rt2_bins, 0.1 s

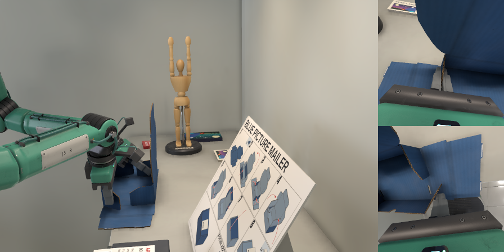R 499 -45 811, 2 26 -97, -6 -96 -26, 0. L 601 200 793, 76 -6 -65, -9 -100 0, 2. Base. Camera 625 -1089 1266, 8 96 -25, 100 -9 -3

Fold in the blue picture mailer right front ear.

0 133 136 128 128 128 128 255 128 128 128 128 128 128 255 128 128 128
